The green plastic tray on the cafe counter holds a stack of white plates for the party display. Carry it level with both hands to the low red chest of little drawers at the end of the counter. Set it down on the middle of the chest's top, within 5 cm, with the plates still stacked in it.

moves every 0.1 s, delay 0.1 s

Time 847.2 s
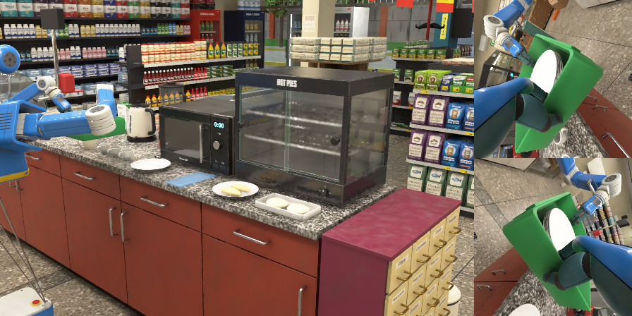C515 R352622807522594526424500565000t516540624i521553625m505554626e378590702 L296622855522594526424500565000t516460624i522447626m504446626e198615866

B500429501
B500426500
B500425500
B500424501
Ri498478488m500484490 B500423501
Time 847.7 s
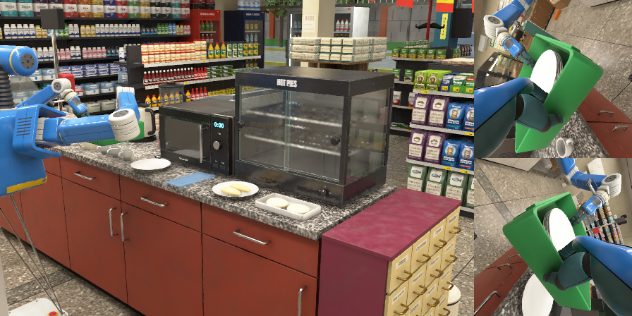C515 R381622783522594526424500565000t516540624i521553625m505554626e407590677 L325622830521594526424499565000t516460624i522447626m504446626e227615842

B500421500
B500421500
B500420501
B500419501
B500419500
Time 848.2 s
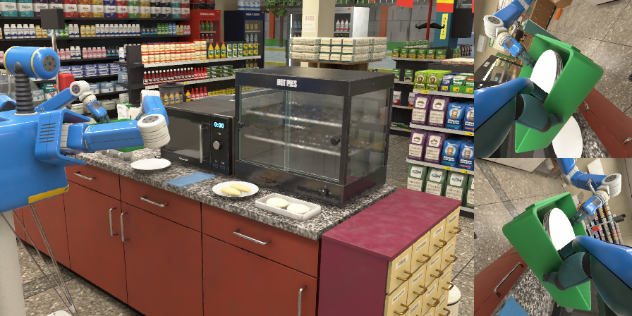C515 R411622756522594526424500565000t516540624i522553625m505553625e438590651 L355622804522594526424500565000t516460624i522447626m504446626e257615815

B500419500
B500419500
B500419501
B501420501
B500420501
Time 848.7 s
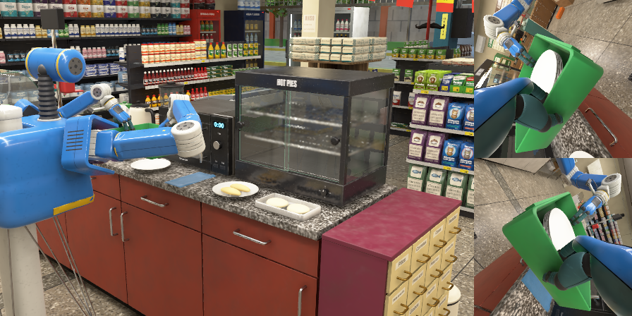C515 R443622729522594526424500565000t516540624i522553625m505553625e470590624 L387622777521594526424499564000t516460624i522447626m504446626e289615788

B500420500
B500421500
B500422500
B500423501
B500423501
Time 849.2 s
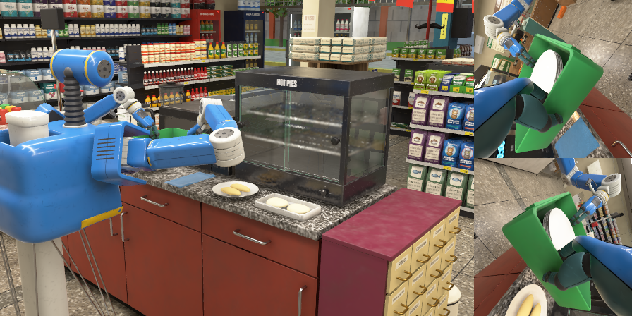C515 R474622703522594526424500565000t516540624i522553625m505553625e501590598 L418622750521594526423499564000t516460624i522447626m504446626e320615761

B500426500
B500427500
B500429500
B500429501
B500432501
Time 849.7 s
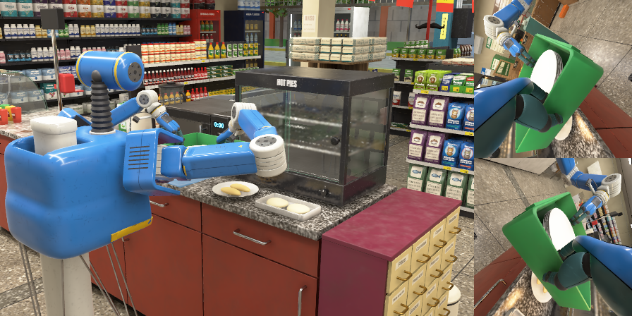C515 R503622679522594526424500565000t516540624i522553625m505553625e529590574 L447622726521594526423499564000t516460624i522447626m504446626e348615737

B500434500
B500436500
B500439500
B500441501
B500443501
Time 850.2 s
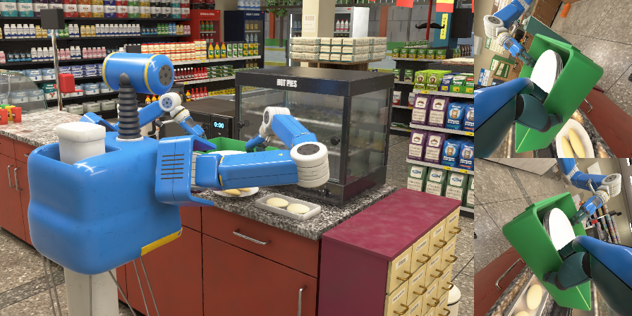C515 R528622658522594526424500565000t516540624i522553625m505553625e554590553 L472622705521594526423499564000t516460624i522447626m504446626e373615716

B500447500
B500450500
B500452500
B500455500
B500458500
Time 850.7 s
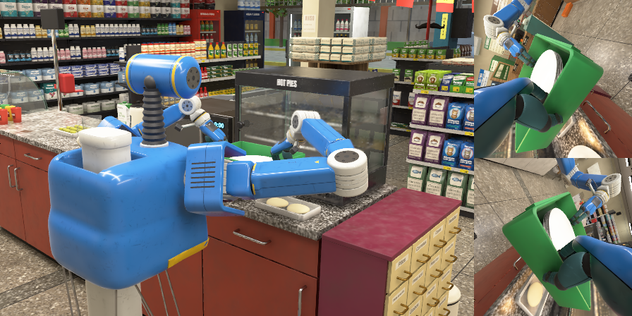C515 R548622641522594526424500565000t516540624i522553625m505553625e574590536 L491622688521594526423499564000t516460624i522447626m504446626e393615699

B500461501
B500464500
B500467500
B500471500
B500474500
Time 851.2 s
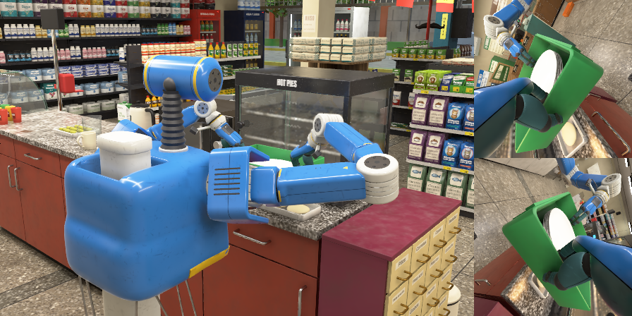C515 R561622630522594526424500564000t516540624i522553625m505553625e588590525 L505622677521594526423499564000t516460624i522447626m504446626e406615688

B500478500
B500482500
B500485500
B500488500
B500492500
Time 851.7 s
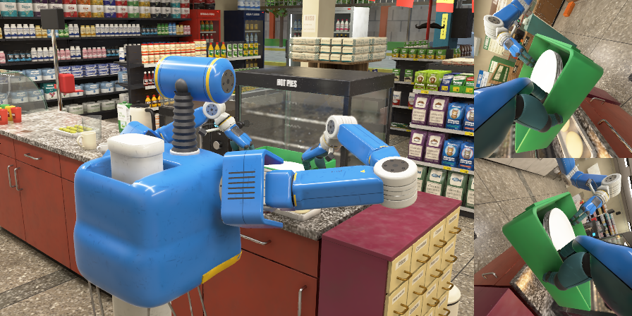C515 R568622624522594526424500564000t516540624i522553625m505553625e595590519 L512622671521594526423499564000t516460624i522447626m504446626e413615682

B500496500
hold
hold
hold
hold
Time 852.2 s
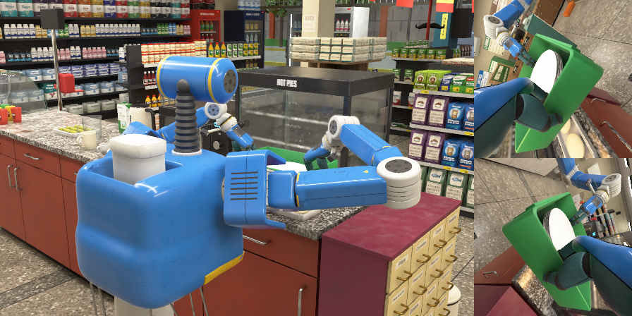C515 R569622623522594526424500564000t516540624i522553625m505553625e596590519 L512622671521594526423499564000t516460624i522447626m504446626e414615681

hold
hold
B500499501
B500497502
B500493504
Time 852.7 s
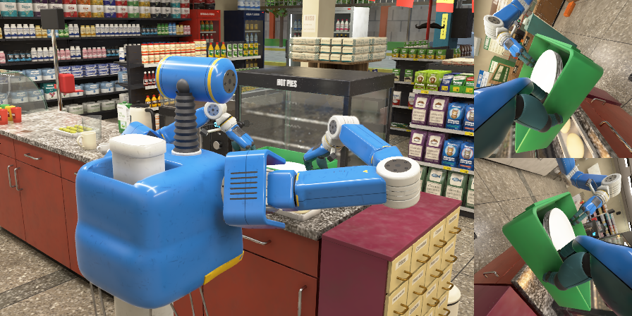C515 R569622624522594526423500564000t516540624i522553625m505553625e596590519 L512622670521594526423500564000t516460624i522447626m504446626e414615681

B500489507
B501485510
B501481512
B501477514
B501473516
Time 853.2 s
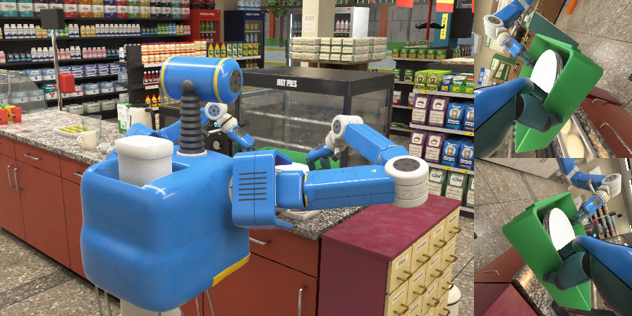C515 R572622623521594527421500561000t516540624i522553625m505553625e604590518 L514622668520594527421500561000t516460624i522447626m504446626e416615674

B501470519
B501466522
Lt505466481i497528484 B502462524
B502459526
B502456527
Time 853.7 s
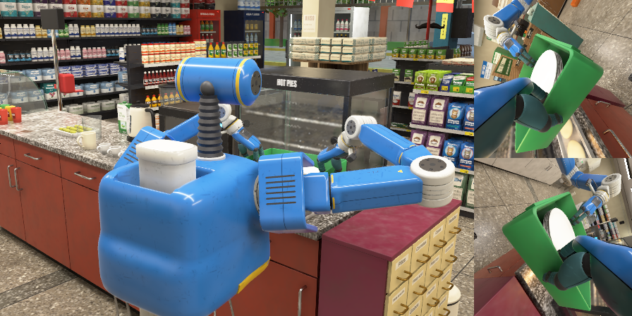C515 R581622620519594528417500555000t516540624i522553625m505553625e620590519 L519622661518594529416500555000t515460624i521447626m504446626e421615659

B502452530
B503449532
B503446534
R500495496 B503444535
B503441537
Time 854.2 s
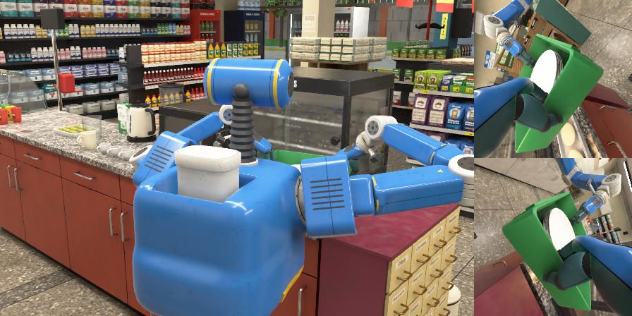C515 R594622618516594530411500545000t516540624i522553625m505553625e644590522 L528622651515594530411500545000t515460624i521447626m504446626e430615639

B504438539
B504436541
B504433542
B504431543
B505429545
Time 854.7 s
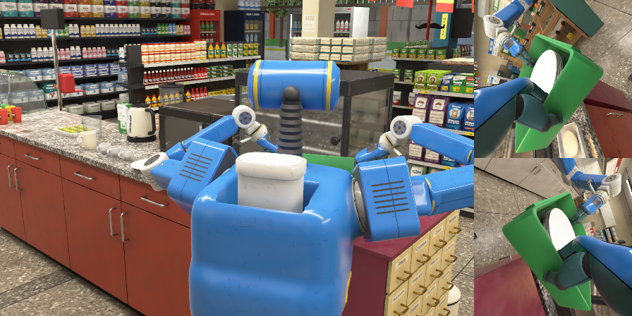C515 R610622618511594532405500532000t516539624i522553625m505553625e674590531 L540622641510594532405500531000t515460624i521447626m504446626e445615614

B505427546
B505426547
B505425547
B506423548
B506421549
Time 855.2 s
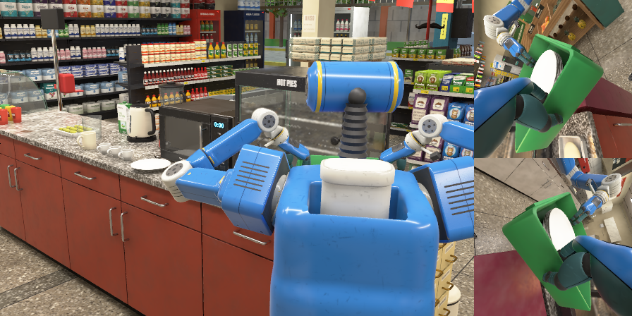C515 R629622621505594534401500515000t516539624i522553625m505553625e707590546 L556622632505594534401500514000t515460624i521447626m504446626e467615589

B506421550
B505421550
B505420550
B505420551
B506420551
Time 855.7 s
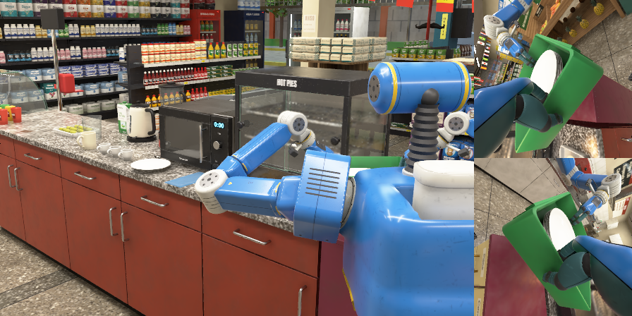C515 R648622627499594534400500497000t516539624i522553625m505553625e738590568 L575622625498594534400500496000t515460624i521447626m504446626e495615567

B506420550
B506419551
B506420551
B506421550
B505422549
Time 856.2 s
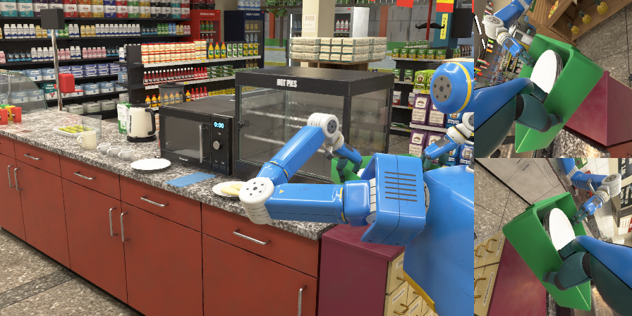C515 R666622637493594533402500479000t516539624i522553625m505553625e765590595 L594622622492594533402499478000t515460624i521447626m504446626e525615550

B505422549
B505424548
B505425547
B505427546
B505428545
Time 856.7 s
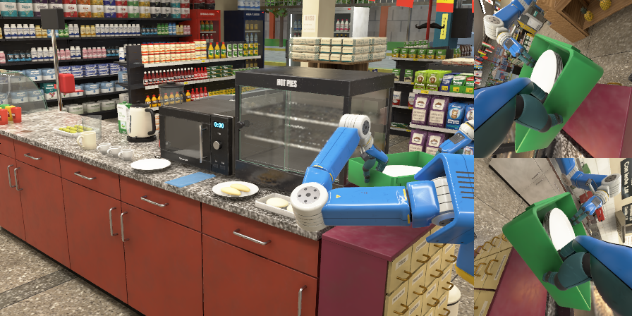C515 R681622649487594532407500463000t516539624i522553625m505553625e786590624 L613622622487594531407499462000t515460624i521447626m504446626e557615540

B505430544
B504433543
B504435541
B504437540
B504439538
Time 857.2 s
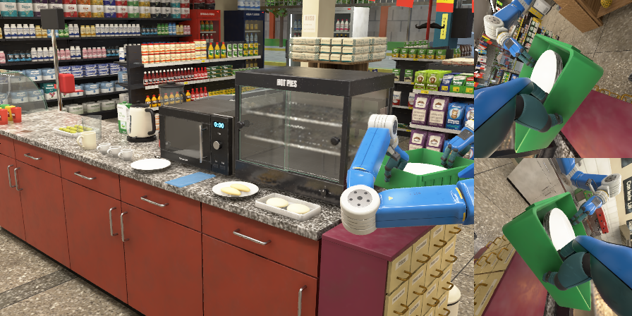C515 R692622662483594529414500449000t516539624i522553625m505553625e799590653 L629622624482594529414499448000t515460624i521447626m504446626e586615535

B503442536
B503445534
B503449533
B503452531
B502454529
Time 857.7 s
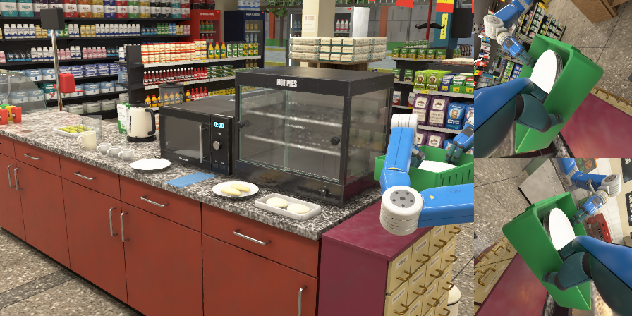C515 R699622674479594527421500439000t516539624i522553625m505553625e807590678 L642622629479594526421499438000t515460624i521447626m504446626e610615534

B502458527
Rt505534482m501483490 B502462524
B502465522
B501468520
B501472517
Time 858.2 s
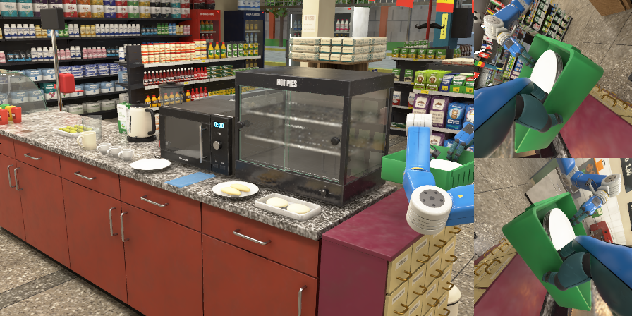C515 R704622682477594525426500432000t516539624i522553625m503553625e811590695 L650622632476594524427499432000t515460624i521447626m504446626e627615536

B501475515
B501480513
B500484511
B500488508
B500491505
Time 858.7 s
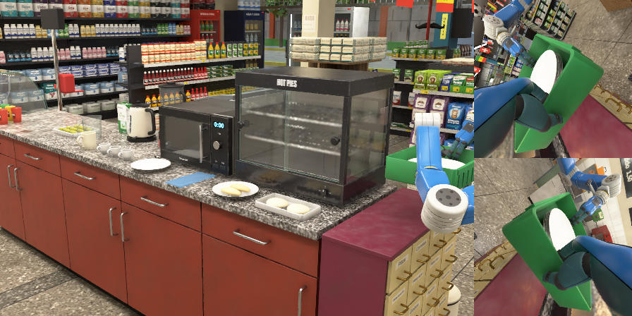C515 R706622687476594524430500429000t516539624i522553625m503553625e812590704 L654622634475594523430499429000t515460624i521447626m504446626e635615537

B500495503
hold
hold
hold
R497495500 L497495500
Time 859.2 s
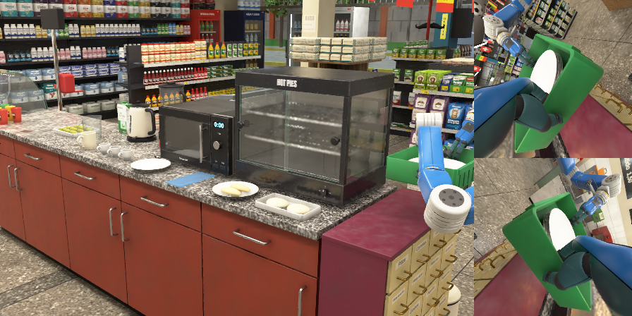C515 R706622687476594524430500429000t516539624i522553625m503553625e812590706 L654622634475594523430499428000t515460624i521447626m504446626e636615537

R491495505 L492495504
R482497512500499500500 L483497510
R475500517 L476500515500499500500
R470505521 L471506519
R467510522501500501500 L469511520500498501500
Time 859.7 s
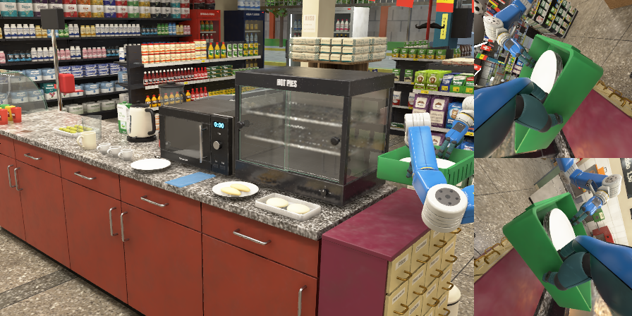C515 R695624694476594523431500428000t516539624i522553625m503553625e802594708 L645624641476594523431500428000t515460624i521447626m504446625e636616543

R470517520501499501500 L472518518
R474523518e472517502 L476523515501498501500
R480530514501499501500e478516501 L482530512
R484534511501499501500e483519499 L486534509
R489537507e485520499 L491538505500499501500
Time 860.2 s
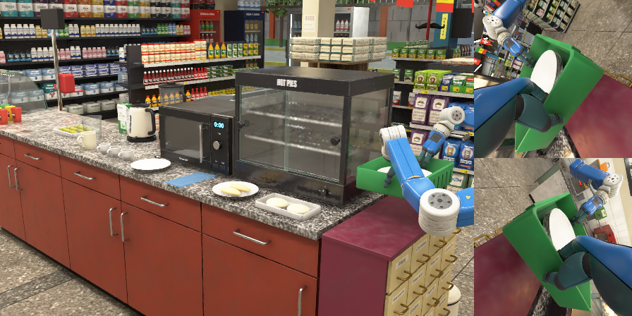C515 R681639704475594523432500426000t516539624i522553625m503553625e789603709 L632640650475594522432500426000t515460624i521447626m504446625e637623548

R493537505t504534481i497478488m502483489e490521498 L495537503
R497538502e493521498 L499539500500499501500
R499532500501499501500e494517498 L500532500501499501500
R502528498e496515498 L502528498
R503522498e497513498 L503522497
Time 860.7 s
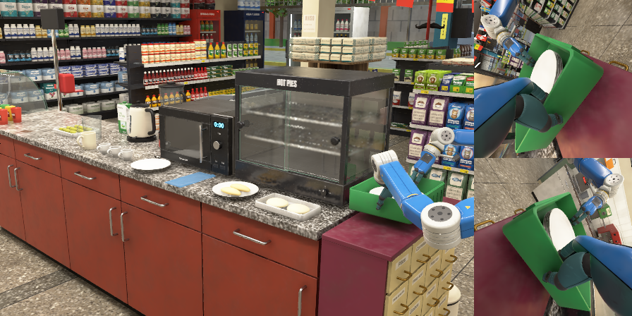C515 R678660706475594523433500425000t516539624i521553625m505553625e786613708 L629660652475594522433499425000t515460624i521447626m504446625e640632547

R503513498e498510498 L503513497
R503508498e496506499 L503507498
R503503498e497504499 L503503498
R503501497e498504499 L503501497
R503499497e499503499 L503500497
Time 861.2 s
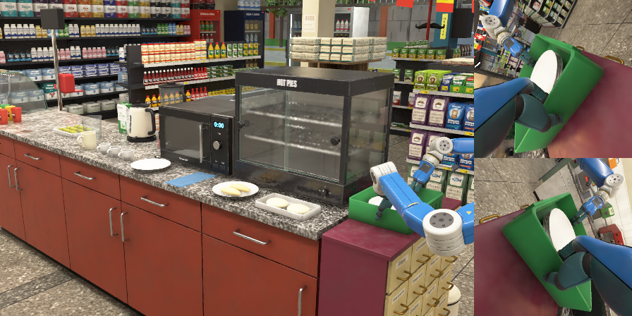C515 R678667706475594523433500425000t516539624i521553625m505553625e786616707 L629666652474594522433500425000t515460624i521447626m504446625e641634546

R503499497e496501500 L502501497
Re497501500
R502500498
hold
R502499498i498478489m500484490
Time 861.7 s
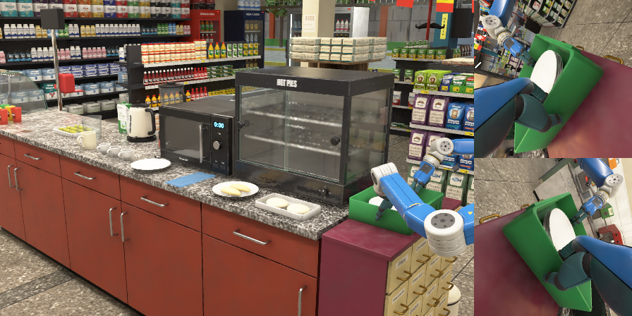C515 R678667706474594523433500425000t516539624i521553625m505553625e786617707 L629667651474594523433500425000t515460624i521447626m504447625e641635546

hold
R501495499 L501495499500500500500
hold
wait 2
R502495498 L502495498
hold
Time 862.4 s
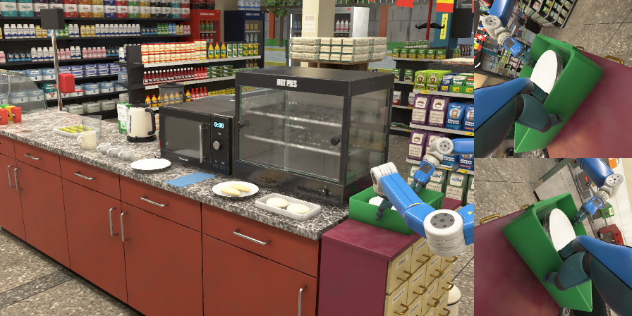C515 R678667706475594523433500425000t516539624i521553625m504553625e786617707 L629666651474594522433500425000t515460624i521447626m504447625e641635546

hold
hold
R502494498 L502494498
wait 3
R502497498t503528486i498482491m501487492 L502497498t504472486i498523488m501510494
Rt501511496i499493497m501495497 Lt501489496i499509496m500504498
Rt500499500i499501500m499501500 Lt500501500i500499500m500499500
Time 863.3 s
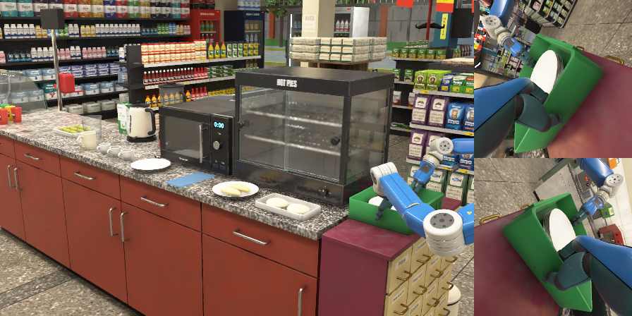C515 R678667706474594523433500425000t516539624i522553625m506553625e786617707 L629666652474594523433500425000t515461624i521447626m504446625e641635546

Rt499497500i500503500m498503500 Lt500503500i500497500m500497500
Rt500496500i500505500m499504500 Lt500504500i500496500m500495500
Rt500493500i500509500m499508500 Lt500507500i500491500m500492500
Rt500495500i500507500m500507500 Lt500505500i500493500m500494500
Rt499498500m500504500
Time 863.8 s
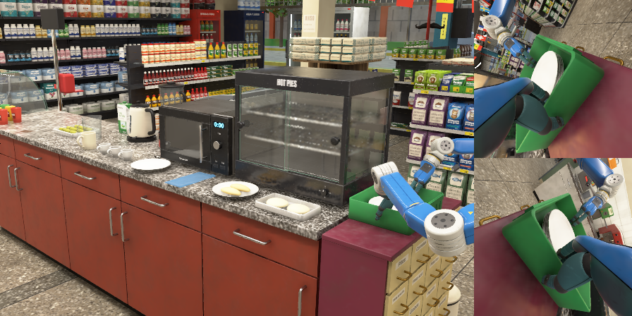C515 R678666706474594523433500426013t516532624i521560625m504560625e786617707 L630666651474594523433500425013t515467624i521440626m504439626e641634546

Rt499496500i500504500m500505500 Lt500503500i500496500m500497500
R501496500i500504500 L501497500t500504500i500496500m500496500
R501491500t500496500i500504500m500504500 L501492499t500504500m500496500
R501480500t500493500i500507500m500507500 L501481499t500508500i500493500m500493500
R501469499t500495500i500504500m500504500 L501469498t500504500i500496500m500496500
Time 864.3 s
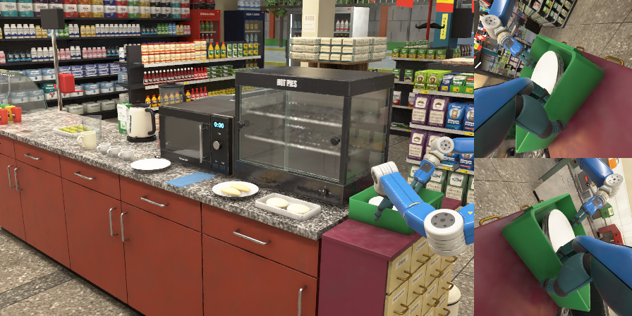C515 R678664706475594523433500426025t515527624i521567625m504567625e786615707 L629664651474594523433500425024t515473624i521433626m504433625e641633546

R504459497t500488500i500511500m500511500 L504459497t500512500i500488500m500489500
R507455494t500496500i500504500m500504500 L508455494t500504500i500497500m500496500
R514456487t500486500i500514500m500514500 L515457488t500514500i500487500m500487500
R520460482t500496500i500503500m500503500e517479502 L521460482t500503500i500497500m500497500
R527470476t500486500i500513500m501513500e523481502 L527469476t500513500i500487499m500487499
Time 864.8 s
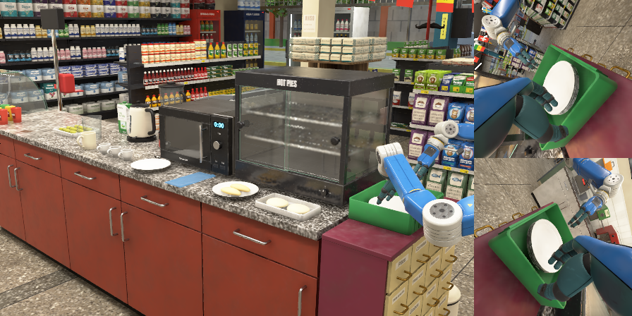C515 R682645703474594523433500426052t515513624i521581626m504581625e791606709 L633645648474594523434500425051t515486624i521420626m504420626e638625544

R531475472t500487500i500513500m501513500e527483500 L531475472t500514500i500487499m500487499e499490478
R532484472e527490499 L531485472m500488500
R528486475m500505500e525489498 L528486474
R522493480e519494498 L523493480
R516494486e513494498 L516494486
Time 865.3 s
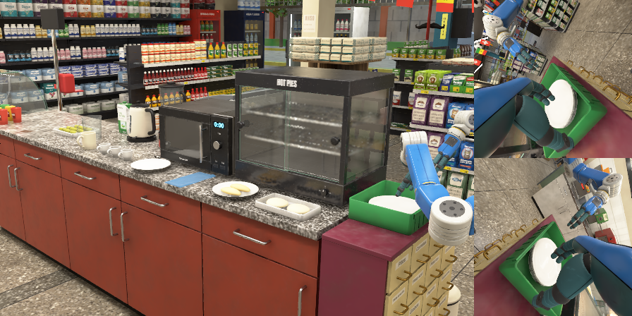C515 R696636690474594524433500426079t515500624i522594626m504594625e803599708 L647636635474594523434499425080t515501624i521406625m504406625e638621533

R509497492499500499500 L508497493
hold
R500499499 L501499500
hold
hold
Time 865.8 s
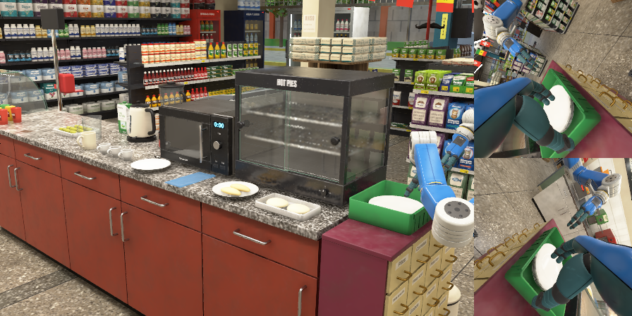C515 R699635688475594523433500426080t515499624i522594626m504594625e805598708 L650635633474594523434500425080t515501624i521406625m504406626e638621531

hold
hold
L501498499
R500499499
hold
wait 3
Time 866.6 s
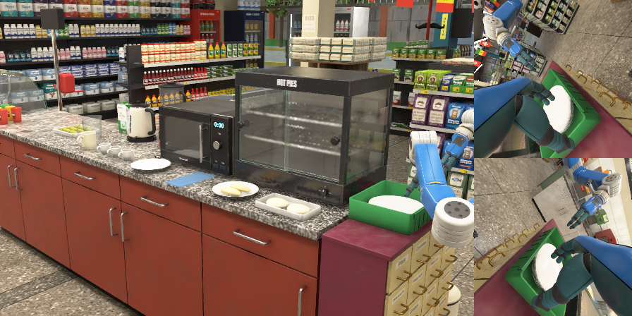C515 R698635687475594523433500426080t515499624i522594626m504594625e805599708 L650635633474594523433500425080t515501624i521406625m504406626e638621531

hold
hold
hold
hold
hold
